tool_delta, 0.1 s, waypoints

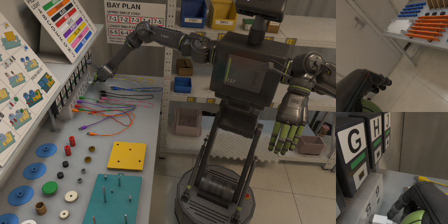R -400 845 1394, -56 82 9, 10 -4 99, 7, tips 15 31 125, 16 63 126, 7 43 71, -10 40 63, -22 40 58. L 354 516 598, 0 100 0, 44 0 90, 96, tips 15 12 123, 21 -106 124, 4 -106 125, -13 -107 122, -28 -104 102. Base. Camera 889, 3 60 80, 100 -6 0

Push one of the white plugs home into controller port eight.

R499500499500500498499t500500500i499500499m500500502r500500501l500500500 L501500500500500500500 B500500500
